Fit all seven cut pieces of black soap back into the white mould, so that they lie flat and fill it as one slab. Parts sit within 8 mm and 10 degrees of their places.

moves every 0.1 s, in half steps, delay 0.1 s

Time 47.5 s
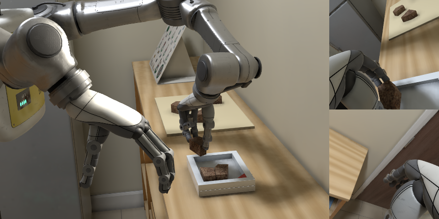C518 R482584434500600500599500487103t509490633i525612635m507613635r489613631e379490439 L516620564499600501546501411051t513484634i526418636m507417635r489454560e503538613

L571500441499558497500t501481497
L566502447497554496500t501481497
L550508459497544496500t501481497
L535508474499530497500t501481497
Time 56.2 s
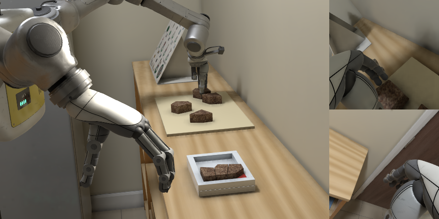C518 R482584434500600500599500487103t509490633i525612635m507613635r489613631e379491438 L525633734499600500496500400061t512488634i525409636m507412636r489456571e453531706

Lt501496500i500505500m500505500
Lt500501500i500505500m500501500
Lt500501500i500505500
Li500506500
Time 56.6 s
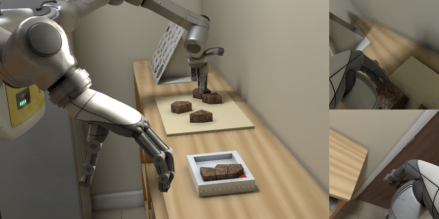C518 R481584435500600500599500487103t509490633i525612635m507613635r489613631e379491438 L525633734500600500496500400055t512487634i525416636m507416636r489456571e453532706

Lt500499500i500501500m500501500
Lt501492499i500502499m500504499
Lt501485499i500504499m500507498r500500497
Lt501481498i499508499m500509498
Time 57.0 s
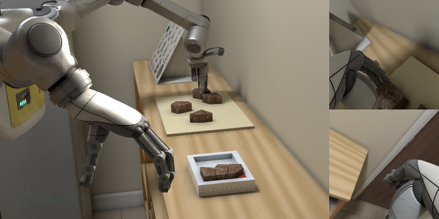C518 R482584435500600500599500487103t509490633i525612635m507613635r489613631e379491438 L525633734500600500495500400053t513486634i526418636m507417636r489456571e453532706

Lt501483498i499508499r500500497
Lt501482498i499510499m499511498r500500497
Lt501482497r500500497
Lt501482497r500500497
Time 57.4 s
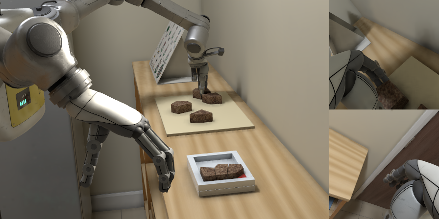C518 R482584435500600500599500487103t509490633i525612635m507613635r489613631e379491439 L525634734500600500495500400050t513484634i526418635m507418635r489456567e453532706

Lt501481497m500510497r500499497
Lt501481497r500499497
L496496498t501481497r500499497
Lt501481497r500499498
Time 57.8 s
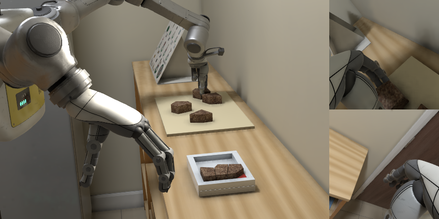C518 R482584435500600500599500487103t509490633i525612635m507613635r489613631e379491439 L525633734500600500495500400050t513485634i526419636m507418635r489455562e453531706

Lt501481497
Lt501481497r500499499
Lt501481497
L498488499t501481497
L498464499t501481497
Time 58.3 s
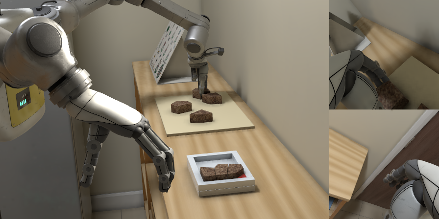C518 R482584435500600500599500487103t509490633i525612635m507613635r489613631e379491439 L525633734500600500495500400050t513485634i526419636m507418635r489454560e453531706

L498442483t501481497
L498436446t501481497
L501446407t501481497
L503466383t501481497
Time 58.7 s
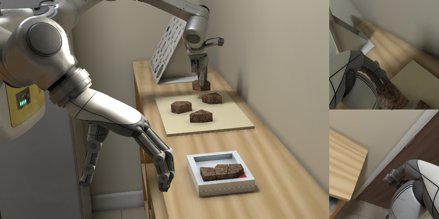C518 R481584435500600500599500487103t509490633i525612635m507613635r489613631e379491439 L525622725500600500495500400050t513485634i526419636m507418635r489454560e449527707

L505486370t501481497e536484476
L505496366t501481497e549486470
L503498367t501481497e557486463
L503498367t501481497
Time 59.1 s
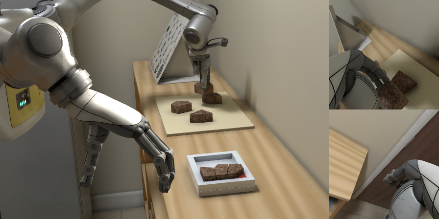C518 R482584434500600500599500487103t509490633i525612635m507613635r489613631e379491439 L526620701500600501495501400050t513485634i526419636m507418635r489454560e454524703

L503500367t501481497
L503500367t501481497
L503500367500492500500t501481497
L502500368500474500500t501481497
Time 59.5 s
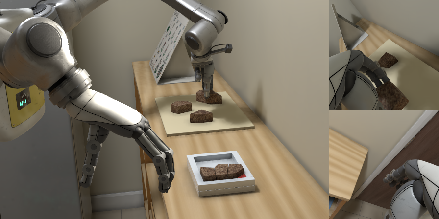C518 R482584434500600500599500487103t509490633i525612635m507613635r489613631e379491439 L527620671501600501497501400050t513485634i526419636m507418635r489454560e471523691

L503500369497456501500t501481497e586510415
L503500369497446501500t501481497
L503498369499444502500t501481497m499509498
L502498371499442502500t500481497
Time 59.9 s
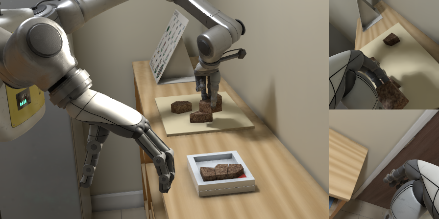C518 R482584434500600500599500487103t509490633i525612635m507613635r489613631e379490439 L527620647500600501527501404050t513485634i526419636m507418635r489454560e483525677

L504498372498442499500t500481497
L503500374498442499500t500481497e552534410
L502500371498442499500t500481497e545534410
L502500371498442499500t500481497e538538414
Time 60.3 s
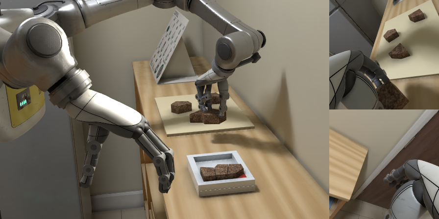C518 R482584434500600500599500487103t509490633i525612635m507613635r489613631e379490439 L528620620500600501563501423050t513484634i526419636m507418636r489454560e496531659

L504500372497442501500t500481497e532542417
L505500375497442501500t500481497
L504500377496444498500t500481497
L504502381496446498500t500481497
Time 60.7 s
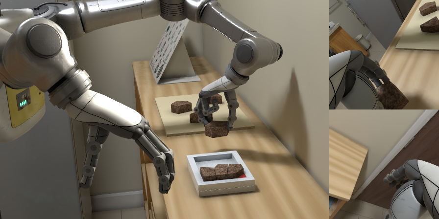C518 R482584434500600500599500487103t509490633i525612635m507613635r489613631e379490439 L529620593499600501589501454050t513484634i526419636m507418636r489454560e502539641

L502506396498452499500t500481497
L501510423498464499500t500481497
L501510453496476498500t500481497
L502504480496488498500t500481497
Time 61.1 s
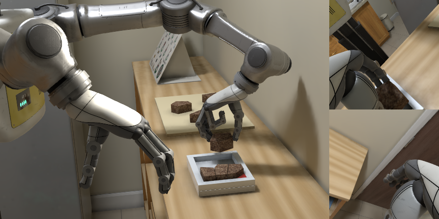C518 R482584434500600500599500487103t509490633i525612635m507613635r489613631e379490439 L529622574499600501598501483050t513484634i526419636m507418636r489454560e505546628

L499500497t500481497
Lt500481497
Lt500481497
Lt500481497
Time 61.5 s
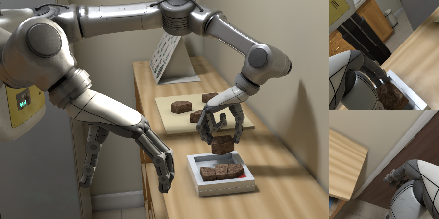C518 R481584434500600500599500487103t509490633i525612635m507613635r489613631e379490439 L529622572500600500599500486050t513484634i526419636m507418636r489454560e505547627

Lt500481497
L499498506t499481497
L499500506t499481497
Lt499481497
Lt499481497
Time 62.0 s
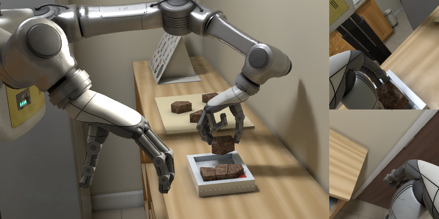C518 R481584434500600500599500487103t509490633i525612635m507613635r489613631e379490439 L529622573500600500599500486050t513484634i526419636m507418636r489454560e505547628

Lt499481497
Lt499481497
Lt499481497
L496502503498500499500t499481497
L496508503t499481497
L498514504t499481497
L498516504t499481497m500509497
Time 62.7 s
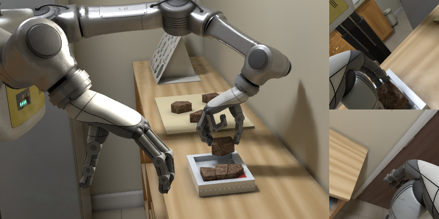C518 R481584434500600500599500487103t509490633i525612635m507613635r489613631e379490439 L529624573500600499599500486050t513484634i526419636m507418636r489454560e505548628

L496518503t499481497
L496520503t499481497m500509498
L499524502498498499500t499481497
L500524504t499481497
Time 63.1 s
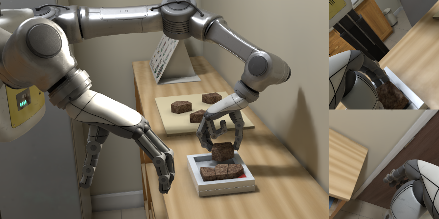C518 R482584434500600500599500487103t509490633i525612635m507613635r489613631e379490439 L529628573500600499599500486050t513485634i526419636m507418635r489454560e505550628

L500520504t499481497
L500512504t499481497
Lt499481497
Lt499481497
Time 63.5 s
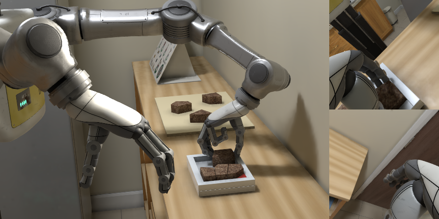C518 R481584434500600500599500487103t509490633i525612635m507613635r489613631e379490439 L530632573500600499599500487050t513484634i526419636m507418636r489454560e505553628

Lt499481497
Lt499484498i499507499m500508498
L497500501503500499500t499493499i500503499m500503499
Lt500501500i500499500m500499500
hold
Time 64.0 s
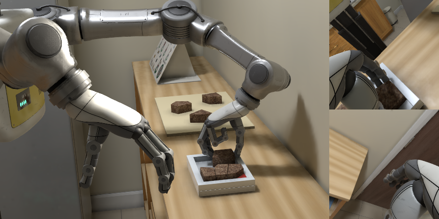C518 R481584434500600500599500487103t509490633i525612635m507613635r489613631e379490439 L530632573500600500599500487051t513485634i526418635m507418635r489454560e505553627

L498498504i500499500m500499500
Lt500501500i500499500m500499500
L499494502t500502500i500498500m500498500
L495476504500498500500t499505500i500493500m500493500r500501502
L491454513500496500500t499507500i500490500m500491500r500501506
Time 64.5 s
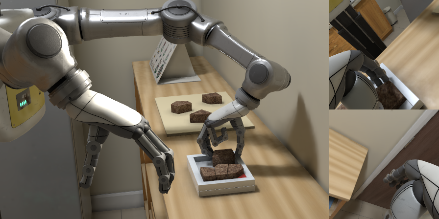C518 R482584434500600500599500487103t509490633i525612635m507613635r489613631e379490439 L530631573501600500599499487057t512488634i526416636m507415636r489454560e505553627

L470452543500480500500t499507500i500490500m500491500r500503507e493458562
L446466578500462500500t500503500r500502507
L433482605499448502500r500501505
L434492619497444501500t500499500
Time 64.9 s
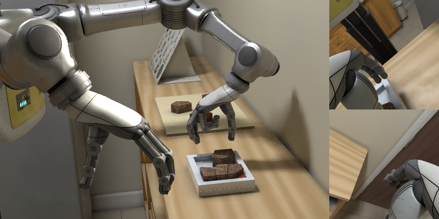C518 R481584434500600500599500487103t509490633i525612635m507613635r489613631e379490439 L521623586501600501599499510074t511494634i526405636m507405636r489457569e501543649

L445498625499442502500
L455500628499442502500r500500501
L464500631498442504500
L474498634499444502500
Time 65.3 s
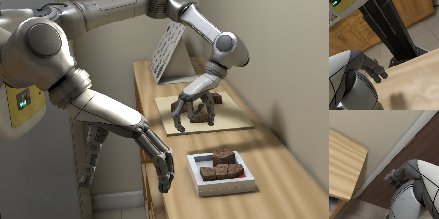C518 R481584434500600500599500487103t509490633i525612635m507613635r489613631e379490439 L512623612501600500587499549073t511494634i526404636m507405636r489457571e485540681

L483498635499444502500e404484600
L490500634499444502500
L503500632500444500500
L515500631500444500500
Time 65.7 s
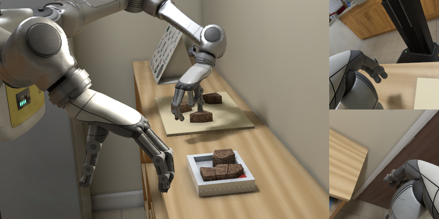C518 R481584434500600500599500487103t509490633i525612635m507613635r489613631e379490439 L510623640501600500560500580073t511494634i526404636m507405636r489457571e464537700

L526500624500446500500
L530502615502450501500
L529508589503460499500
L522512560501470498500
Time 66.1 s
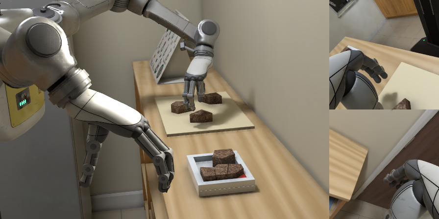C518 R481584435500600500599500487103t509490633i525612635m507613635r489613631e379491439 L516623662500600500531500595073t511494634i526405636m507405636r489457571e455538706

L512510532501484498500
hold
hold
L497498496
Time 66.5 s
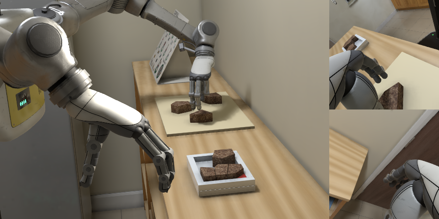C518 R482584434500600500599500487103t509490633i525612635m507613635r489613631e379491439 L518625668500600500521500598073t511494634i526404636m507405636r489457571e452539708

hold
hold
L499498497
L498498495
hold
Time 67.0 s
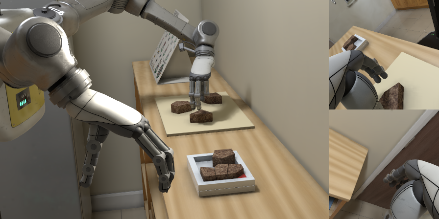C518 R482584435500600500599500487103t509490633i525612635m507613635r489613631e379491439 L518625667501600500522500598073t511494634i526404636m507405636r489457571e453539708

hold
hold
L497512501499498502500t500498500i500502500m500503500
L499524502t501496500i500504500m500505500
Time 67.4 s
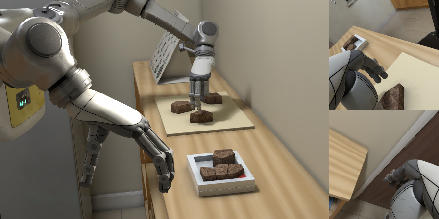C518 R482584434500600500599500487103t509490633i525612635m507613635r489613631e379491439 L518625667501600500522500598073t511494634i526405636m507405636r489457571e453539708

L499534502t501496500e518508492
L498532499t501496500i500504500m500505500e515512494
L498522499t501496500i500504500m500505500e508512498
L497512501t501496500i500504500m500505500e505508498
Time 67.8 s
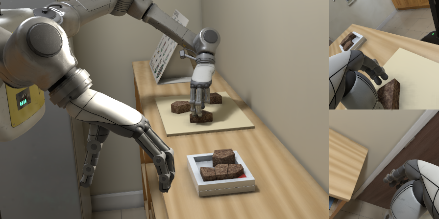C518 R482584434500600500599500487103t509490633i525612635m507613635r489613631e379490439 L518632667499600500521500598063t512489634i526410636m507411636r489457571e455541707

Lt501496500i500505500m500506500
L498500499t501496500i500505500m500506500
Lt501496500i500505500m500506500
L498498499t500501500i500505500m500501500
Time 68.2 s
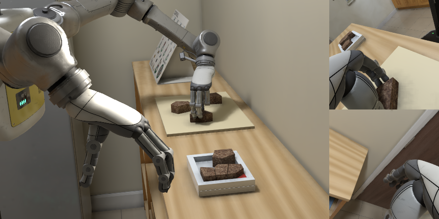C518 R481584434500600500599500487103t509490633i525612635m507613635r489613631e379490438 L518634667500600500521500598052t513485634i526416636m507418636r489457571e455542707

Li500506500
Lt500498500i500501500m500502499
Lt501490499i499502499m499505498r500500499
Lt501483498i499505499m499508498r500500497
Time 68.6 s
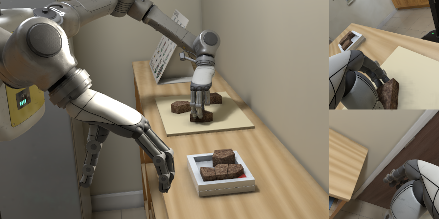C518 R482584434500600500599500487103t509490633i525612635m507613635r489613631e379490438 L518634667500600500521500598052t513486634i526419636m507418635r489457571e455542707

Lt501481498i499508499m500509498
Lt501482498r500500497
Lt501482497i499509498m500510497r500500497
Lt501482497r500500497
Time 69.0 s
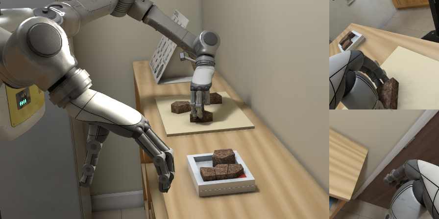C518 R482584434500600500599500487103t509490633i525612635m507613635r489613631e379490438 L518634667500600500521500598049t513484634i525419636m507419635r489457567e455542707

L498494499t501482497r500500497
L498472499t501482497m499510498r500499497
L494448494501504498500t501482497r500499497
L479438472501518498500t501481497r500499497
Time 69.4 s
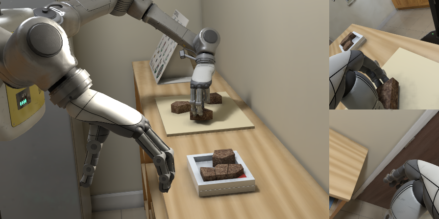C518 R482584435500600500599500487103t509490633i525612635m507613635r489613631e379490438 L519630667500600500521500598049t513484634i525419635m507419635r489456563e455541707

L462442445500536500500t501481497r500499498
L448460424499550502500t501481497
L443480412499556502500t501481497r500498499
L443492405499556502500t500481497
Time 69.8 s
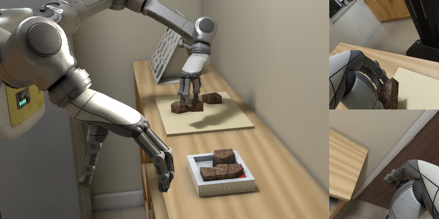C518 R481584434500600500599500487103t509490633i525612635m507613635r489613631e379490438 L510620656501600500546500589049t513484634i525419635m506419635r489455561e454536707

L448496399499558502500t500481497i500508499e555498466
L459498395499558502500t500481497e572500453
L470498392500558500500t500481497
L483498390500556500500t500481497
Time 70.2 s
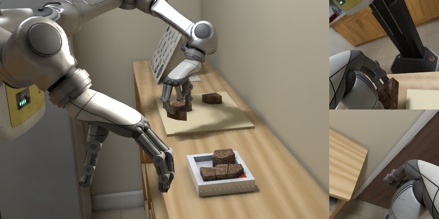C518 R481584434500600500599500487103t509490633i525612635m507613635r489613631e379490438 L501620635500600500578500563049t513484634i526419635m507419635r489453560e464535700

L493498389499556502500t500481497
L504498388499556502500t500481497
L511498389499556502500t500481497e594512387
L519498392500556500500t500481497e586508376
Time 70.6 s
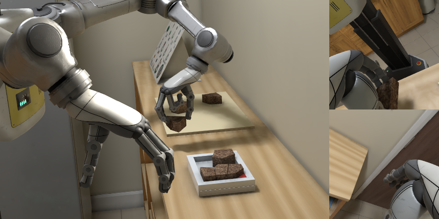C518 R482584434500600500599500487103t509490633i525612635m507613635r489613631e379490439 L501620609500600500598500521049t513484634i526419635m507419635r489453560e487538677

L527498394498556499500t500481497e576510371
L535498398498556499500t500481497e564514366
L544498403499556497500t500481497e554514361
L555498409499556497500t500481497e542510357
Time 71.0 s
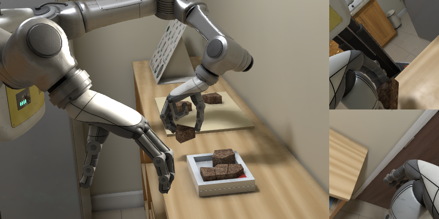C518 R482584434500600500599500487103t509490633i525612635m507613635r489613631e379490439 L507620590499600500599501486049t513484634i526419635m507419635r489453560e498540657

L563498414499556497500t500481497
L573500421499556497500t499481497
L578500429501556498500t499481497
L578500438501554498500t499481497
